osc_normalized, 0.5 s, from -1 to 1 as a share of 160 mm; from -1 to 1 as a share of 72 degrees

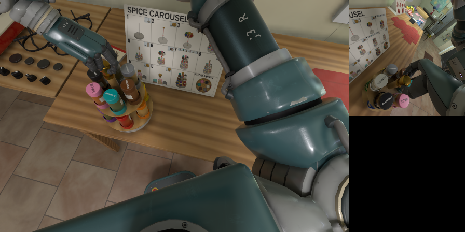R 459 77 296, 1 1 -100, -48 -88 -1, 26, tips 14 27 124, 23 68 125, 6 67 125, -10 43 56, -22 42 51. Base. Head -17 66. Camera 110 -18 644, 39 -12 -91, -30 -95 0

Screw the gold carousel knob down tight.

[-0.002, -0.002, 0.001, -0.006, -0.004, 0.011, 0.40, -0.028, -0.131, 0.038, 0.006, 0.060, 0.013, 0.000, 0.075, 0.023, 0.000, 0.000, 0.000, 0.000, 0.000, 0.000, 0.000, 0.000, 0.000, 0.000, 0.000]
